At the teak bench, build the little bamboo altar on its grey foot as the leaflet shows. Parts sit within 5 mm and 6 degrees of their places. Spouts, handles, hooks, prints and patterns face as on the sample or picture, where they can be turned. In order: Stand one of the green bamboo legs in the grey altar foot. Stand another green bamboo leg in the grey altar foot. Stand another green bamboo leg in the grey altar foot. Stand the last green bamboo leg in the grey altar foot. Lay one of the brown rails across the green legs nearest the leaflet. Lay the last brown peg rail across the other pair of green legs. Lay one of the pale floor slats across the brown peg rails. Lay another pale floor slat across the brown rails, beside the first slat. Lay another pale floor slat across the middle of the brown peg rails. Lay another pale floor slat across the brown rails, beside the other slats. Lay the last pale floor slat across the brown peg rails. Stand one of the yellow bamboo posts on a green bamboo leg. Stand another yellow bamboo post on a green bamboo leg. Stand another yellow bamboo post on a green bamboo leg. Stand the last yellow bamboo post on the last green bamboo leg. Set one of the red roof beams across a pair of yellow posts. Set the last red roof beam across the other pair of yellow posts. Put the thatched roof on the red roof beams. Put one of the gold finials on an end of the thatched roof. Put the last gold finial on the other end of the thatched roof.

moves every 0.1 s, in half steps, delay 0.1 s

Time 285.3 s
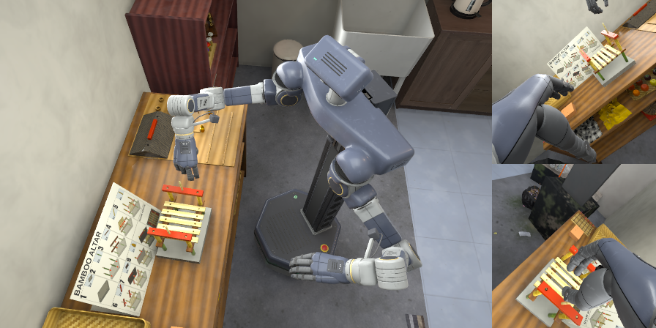C558 R451749398501600499502499400025t515527624i524567625m506568625r490540566l479540559e464747478 L545744310477597506594524475096t515512623i521394624m504394625r487393622l472396602e620761322

R442528585503538500500
R443530584502538499500
R445532580500536500500
R447532579501536502500
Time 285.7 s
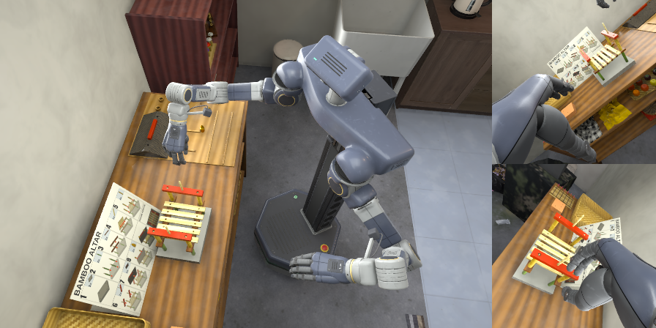C558 R438755416501600499474500403026t515527624i524567625m506567625r490540566l479540559e468753493 L545744310477597506594524475096t515512623i521394624m504394625r487393622l472396602e620761322

R447534579501538502500e525522553
R448536577501538502500
R448536577500536500500
R448536575500536500500
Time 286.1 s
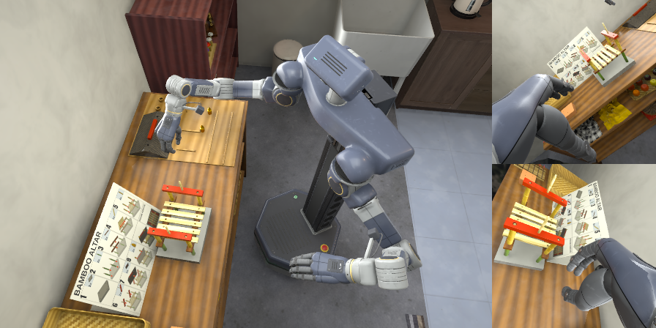C558 R427763433501600500448500415026t515527624i524567625m506567625r490540566l479540559e474759504 L545744310477597506594524475096t515512623i521394624m504394625r487393622l472396602e620761322

R448538575501538502500
R448540575501538502500e525520529
R448542575500538500500e524518527
R448542575500536500500e521516521
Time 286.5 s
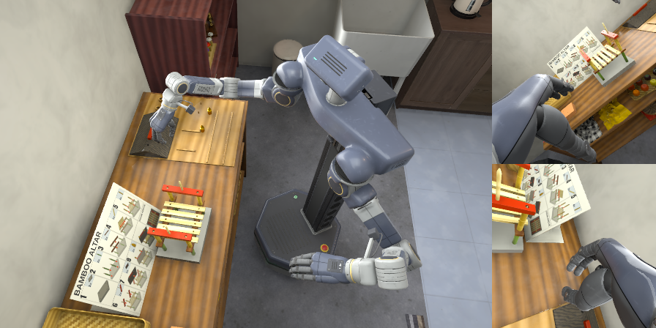C558 R416772450501600500426500433026t515527624i524567625m506567625r490540566l479540559e480765510 L545744310477597506594524475096t515512623i521394624m504394625r487393622l472396602e620761322

R450544576501536502500
R448546577501538502500
R447548576501538502500
R445550577501538502500
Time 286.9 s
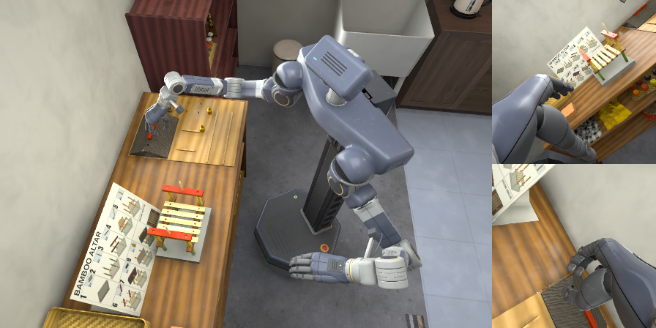C558 R405782467501600500410500456026t515527624i524567625m506567625r490540566l479540559e485768514 L545744310477597506594524475096t515512623i521394624m504394625r487393622l472396602e620761322

R447554576500536500500e510508505
R447554576500536500500e505504503
R448556577501534502500e502504499
R450560573501532502500e499504493
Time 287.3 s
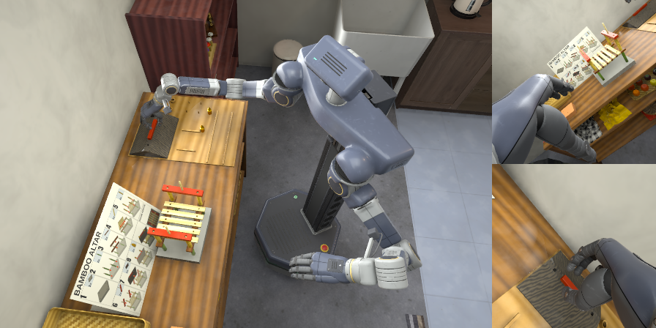C558 R393794484501600500402501482026t515527624i524567625m506567625r490540566l479540559e487770514 L545744310477597506594524475096t515512623i521394624m504394625r487393622l472396602e620761322

R451566569501532502500e495502488
R455568564501530502500
R464566550500524503500
R476558534500518503500
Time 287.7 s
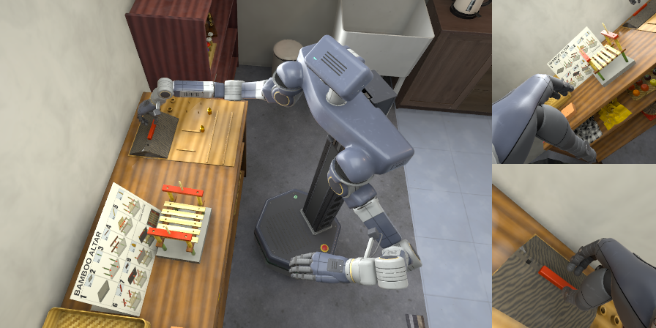C558 R383809499501600500400501505026t515527624i524567625m506567625r490540566l479540559e485771512 L545744310477597506594524475096t515512623i521394624m504394625r487393622l472396602e620761322

R489540515501510502500
R498520504501506502500
hold
R502500499500500500500
